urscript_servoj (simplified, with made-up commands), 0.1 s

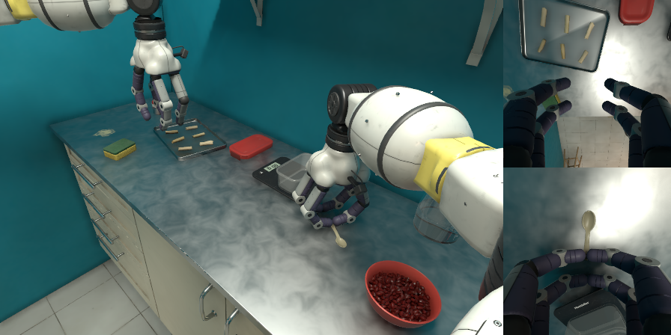R joints 98 16 -100 70 100 -85 -94, 833 -116 1, 0 0 -100, -83 56 0, 1, tips 29 -15 210, 29 12 209, -29 11 209, -29 -11 210. L joints 119 50 -108 94 108 -93 127, 713 443 168, 0 0 -100, -6 -100 0, 74, tips 29 50 234, 29 -49 234, -29 -50 234, -29 50 234. Torso joints 586. Camera 223 -358 577, 63 54 -55, 66 -75 3
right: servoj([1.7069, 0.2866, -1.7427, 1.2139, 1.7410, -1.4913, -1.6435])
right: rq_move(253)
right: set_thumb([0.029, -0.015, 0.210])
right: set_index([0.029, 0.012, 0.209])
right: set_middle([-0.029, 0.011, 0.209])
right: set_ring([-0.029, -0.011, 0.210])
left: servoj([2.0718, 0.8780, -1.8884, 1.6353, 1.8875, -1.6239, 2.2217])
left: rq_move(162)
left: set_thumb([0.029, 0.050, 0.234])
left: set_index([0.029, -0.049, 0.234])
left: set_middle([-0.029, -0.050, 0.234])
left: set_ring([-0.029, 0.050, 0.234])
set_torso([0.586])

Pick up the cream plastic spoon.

right: servoj([1.7296, 0.2918, -1.7318, 1.2152, 1.7556, -1.5129, -1.6468])
right: rq_move(255)
right: set_thumb([0.029, -0.012, 0.209])
right: set_index([0.029, 0.009, 0.209])
right: set_middle([-0.029, 0.008, 0.208])
right: set_ring([-0.029, -0.008, 0.209])
left: rq_move(173)
left: set_thumb([0.029, 0.045, 0.227])
left: set_index([0.029, -0.043, 0.224])
left: set_middle([-0.029, -0.045, 0.225])
left: set_ring([-0.029, 0.045, 0.225])
